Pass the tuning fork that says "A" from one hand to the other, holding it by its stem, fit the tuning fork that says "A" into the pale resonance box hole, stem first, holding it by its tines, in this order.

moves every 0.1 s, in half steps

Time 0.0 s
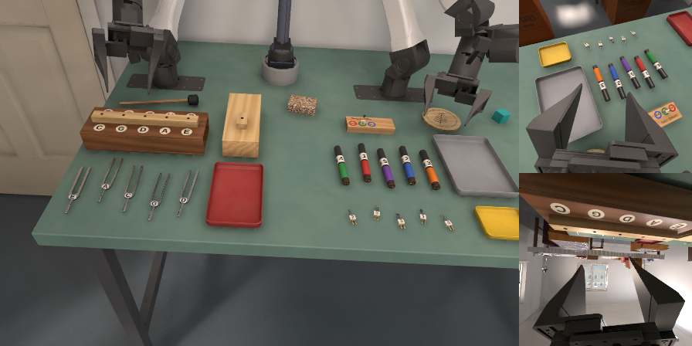C545 R440611409511558420595518526075 L601613404468564430412508547075

R500500500500500500495
R498496492504502498500 L500500500495508491500
R495492482511506494491 L500500500490520478497
R490486464519510492500 L500498500481536460500
R487486446527514490491 L503496501474552443500
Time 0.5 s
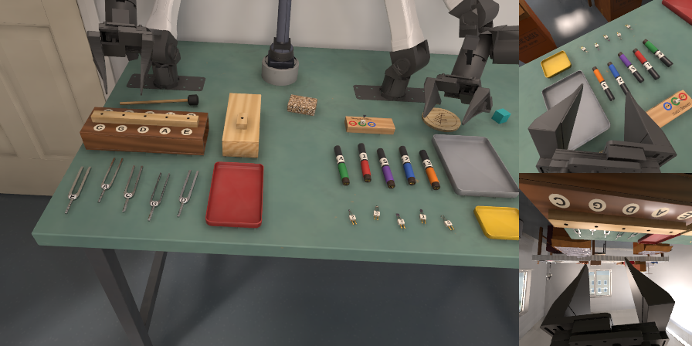C545 R439609404510565425597512523053 L601613404468564430425528560072

R487496430531516490500 L502498499469560433500
R489514420533518489490 L502498499468564431497
R489532415536518490500 L502498499467564429500
R489544411535520493492 L502498499467566429500
R490556413533520494500 L500500500467566429500
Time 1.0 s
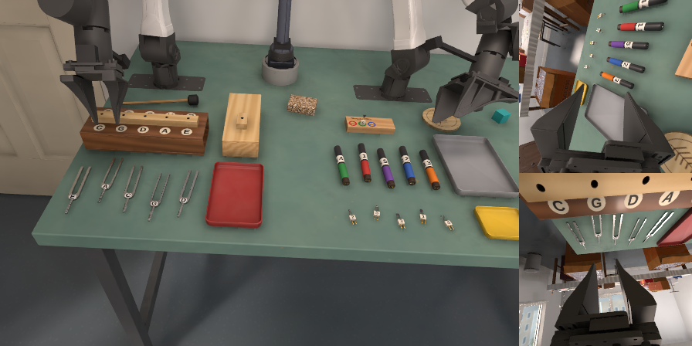C545 R436614384505583444600500509034 L601613404468564430494573569069

R491570416533518494494 L500502500468566428497
R494576429529516496500 L500500500468564428500
R494572442526512497500 L500500500468564428500
R495558457521510500500 L503500501471556438500
R496544468514508501500 L501498502480542454500
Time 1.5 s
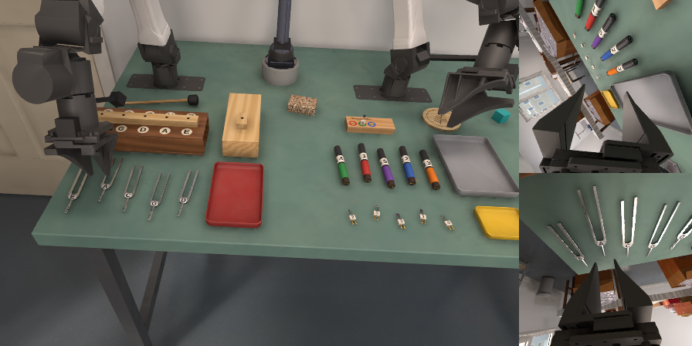C545 R434629369502592461600496498028 L601613404468564430561570536066

R499530480509504500500 L500498500488524473500
R500516491504502500497
R503506496502500499497 L502498499
hold
R502502499500500500500
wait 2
R501504502500500500497
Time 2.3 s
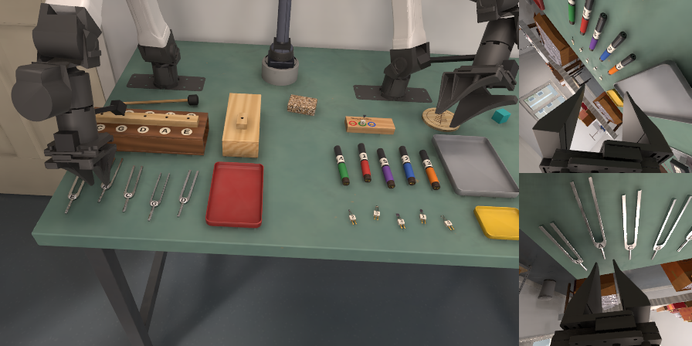C545 R434632366502593464600497496025 L601613404468564430572564526066

R497514499502502504500
R495526498501504506500
R496532500501504506500
R498530501
R500528500
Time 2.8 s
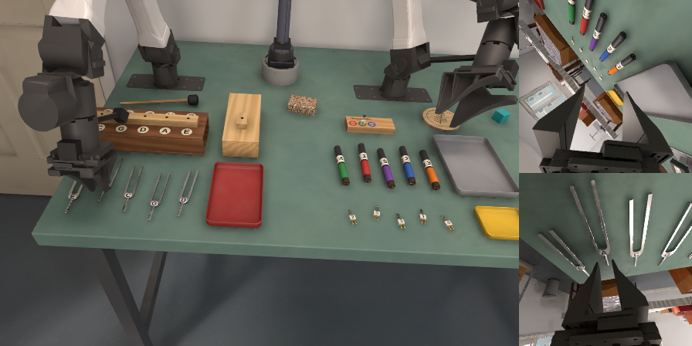C545 R433637366498593464600500494022 L601613404468564430572564526066

R500526500500500500497
R501520502500500500497
hold
R502514504503500501481
hold
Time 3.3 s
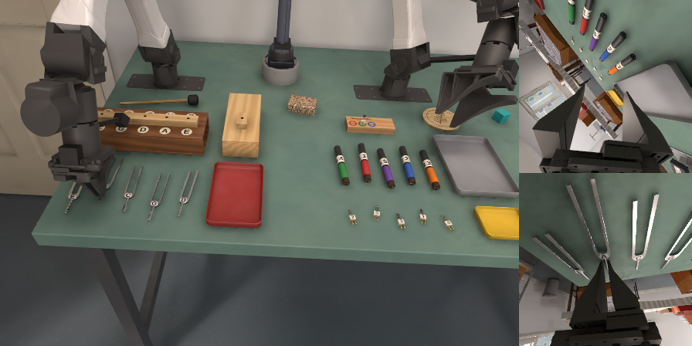C545 R433639366498593463600500494009 L601613404468564430572564526066

hold
hold
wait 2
R502492504 L491496491495508496497
R503468505 L482494483492516493500
R511438508503504494500 L470492473486524491500
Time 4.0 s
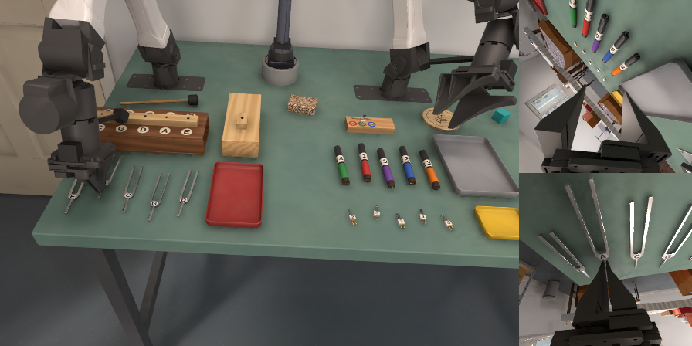C545 R433636367498594466600500493004 L599613402465562430575563519063

R525418509501510488500 L462492468483528489500
R544430510499516480500 L454490465478532489500
R557458517499520473500 L451488467478532489497
R565480524504522469500 L445488470478534489500
R567486528506522469500 L440486473478534489500
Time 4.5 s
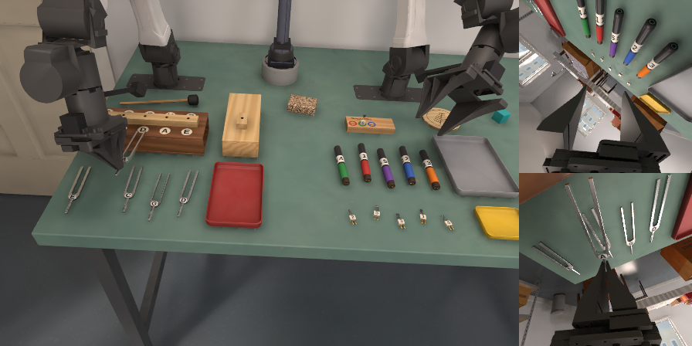C545 R445625371512594467596480478004 L587610394452554431582556487060

R565488529506524469500 L438484474477534492500
R565486529506524469500 L437480475476534493496
R563486530509522470500 L434480479476534493500
R563484530511522469500 L432478482477534494500
R563484532511522469500 L428480489475534495500
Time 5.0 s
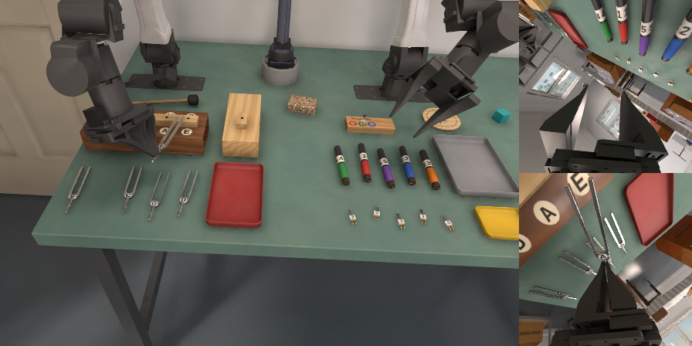C545 R460622378529591471582460458004 L571606389436545437576546455056

R561482533513522470500 L426480494475534495497
R557482531513522470500 L422480499474534498500
R554482528516522471500 L422482503477534499500
R551482532518522470500 L421482508477532499500
R549480533519520472500 L420482511475534500497
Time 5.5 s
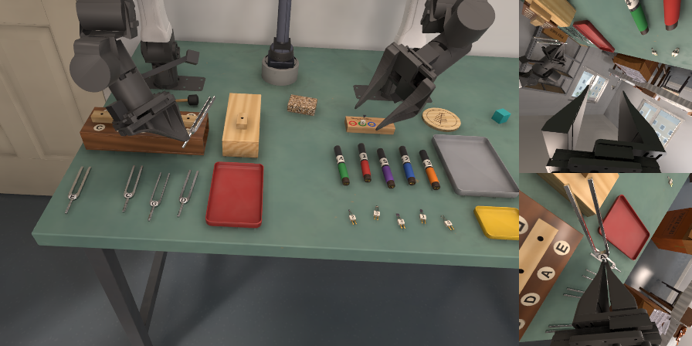C545 R473619386546586476560450438004 L552601390421534449560532427050

R546478535519520472500 L422480515474534503500
R545476533520520473500 L422478519476534502500
R544476535522520473500 L421476526477532503500
R542476536523518474500 L420476534475532504497
R539478538524518473500 L421476542476534506500
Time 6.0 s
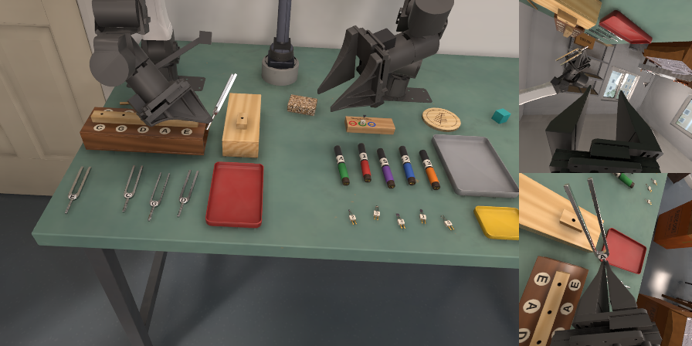C545 R483614394559579482540452422004 L534596394409523465539518410047

R537478535525516475500 L423476550476534506500
R534476534527516474500 L426478556477532508500
R533474532528516476500 L428476557477532508500
R531474533528516476500 L436480555479530507500
R530474534529514478500 L448482546483526507497
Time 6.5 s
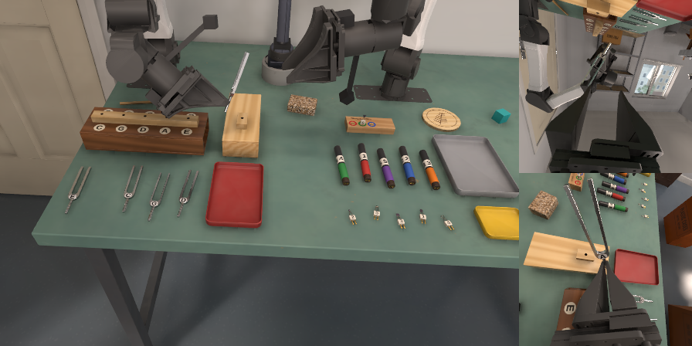C545 R491609403572568490518468407004 L515590408401512489511499401047

R527476533529514478500 L462484534488520507500
R524478532529512478500 L474486523491514505500
R521482530526510481500 L484490513493508504500
R517484523523510483500 L493494504
R514486518518508486500
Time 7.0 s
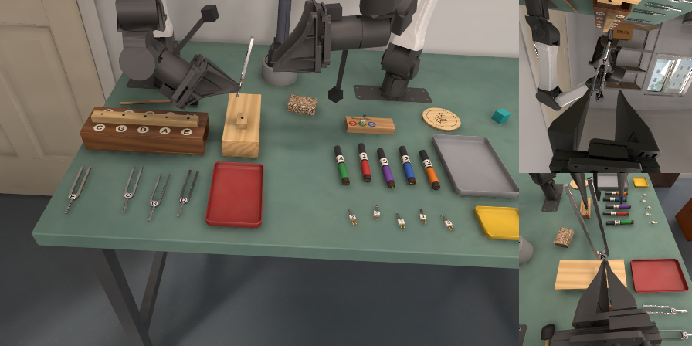C545 R496605409581559497506487401004 L511588412400509496504494400044

R510490515512504489500
hold
hold
hold
L482496509497502504500
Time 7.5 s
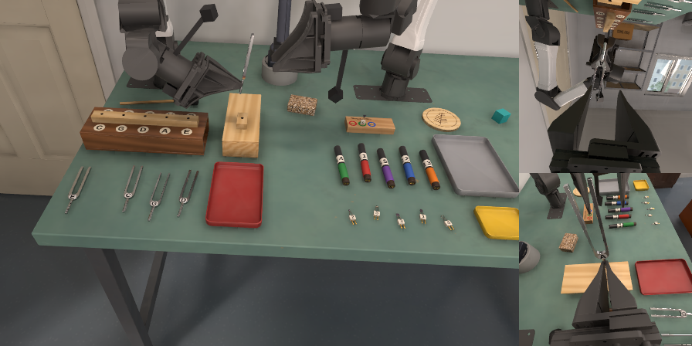C545 R497605410583556498503492400004 L511588412400509496503494400044

L468492517498500508497
L459492520498500510500
L458494515499500507500
L460498510500500504500
L463500506499500503495
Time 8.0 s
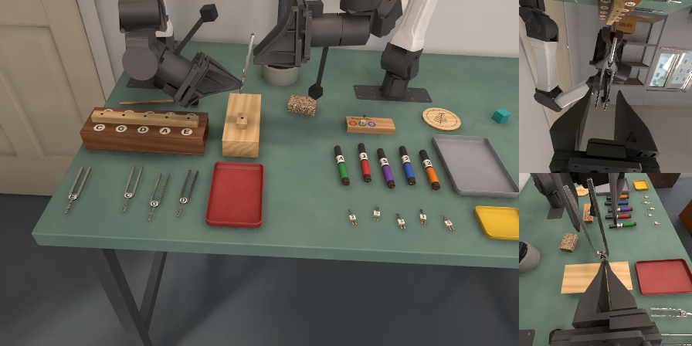C545 R497605410583556498503492400004 L501586416400503496504493400036

L465498503
L469496501
hold
L491496500
hold
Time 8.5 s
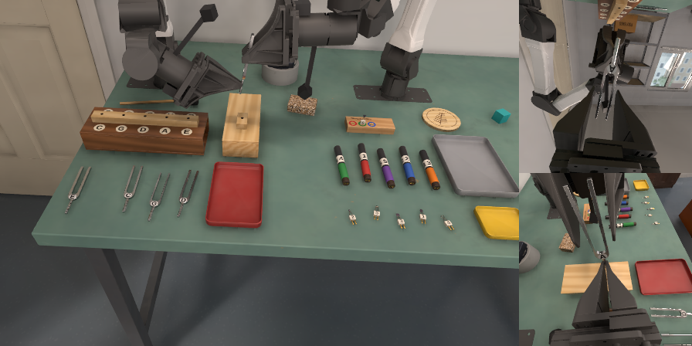C545 R497605410583556498503492400004 L496586416400502496504493400036

L497498499500500500464
L497498499
hold
hold
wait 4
R503494501499500498518
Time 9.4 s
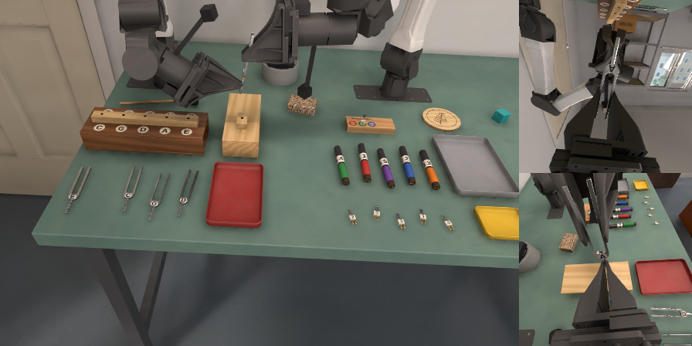C545 R497605411583556498503492400004 L496586416400502496504493400019

hold
hold
hold
R493492499499502498505
R478482496499504498500
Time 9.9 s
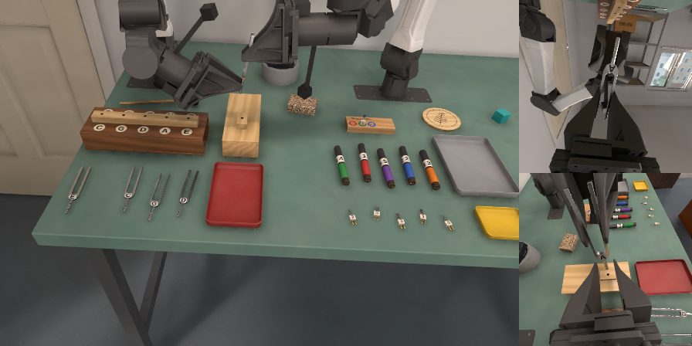C545 R496604410583556498503492400027 L496586416400502496504493400019

R461474482496510497503 L496500497501502497500
R444468460493520499500 L495504496505504493500
R438470447488526499500 L491508496509508486500
R438472443487528500500 L489510492512508480500
R445478448488528499500 L489516488512508480500
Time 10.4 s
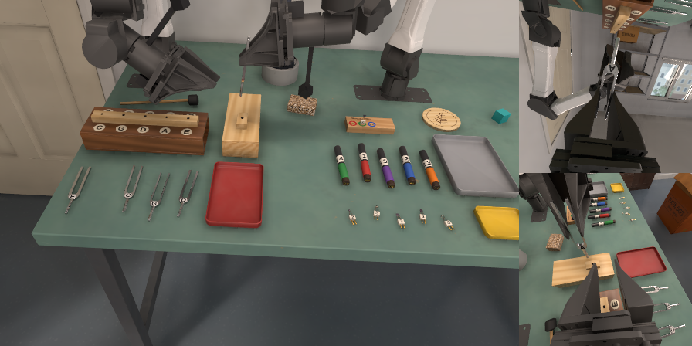C545 R484598401581555481486486402030 L495589415401512500499499400019

R450480454490526498500 L490526490509508484500
R460484463491520500500 L494532492507506487500
R467488472494514501500 L495530496
R479492482496510500500 L498518496
R488496490
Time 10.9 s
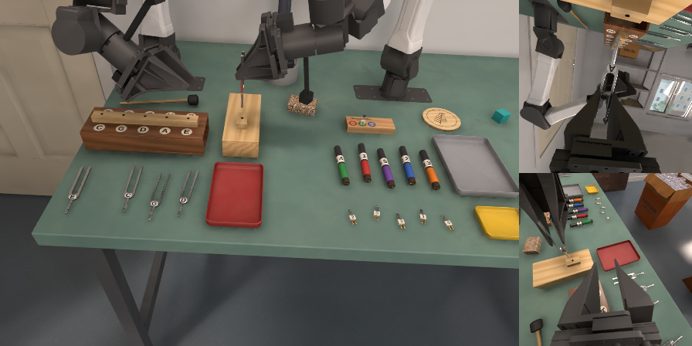C545 R475596393577554466472481406030 L494595414402521505496505400019

hold
L500500500
hold
L502504495
L502512492
L501518493501500502500
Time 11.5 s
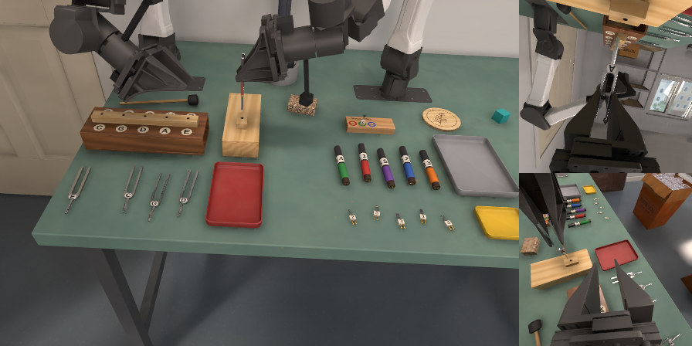C545 R474595393577554465470480407030 L494596414402521505496505400019

L502520495
L500516496
L499514498
L497510499
L501510497500500500500
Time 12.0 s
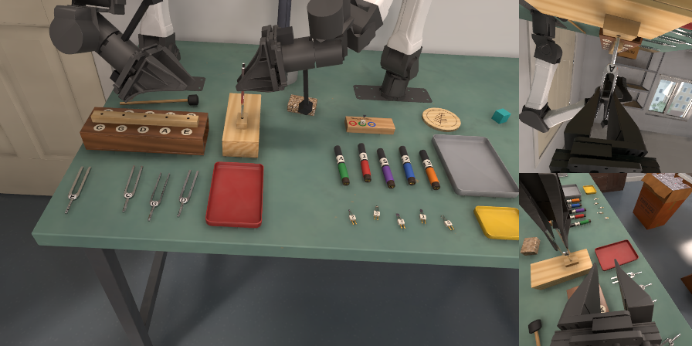C545 R474595393577554465470480407030 L494601413402521505496505400019

L503508496
hold
hold
L500504500500502500500
hold
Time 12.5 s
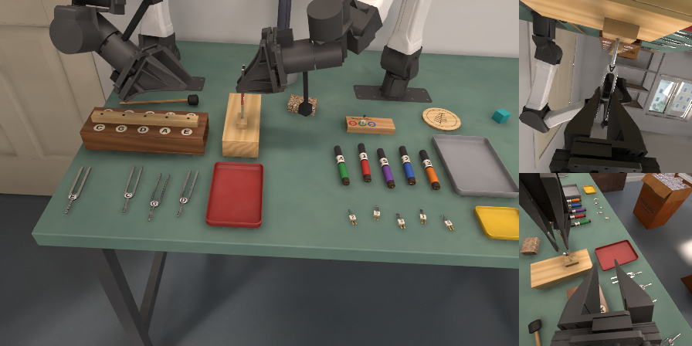C545 R474595393577554465470480407030 L494602413402521505496505400019

L500498500498502501500
L503494501496502502500
L504498503498502501500
L504504503500502500500
L504506503
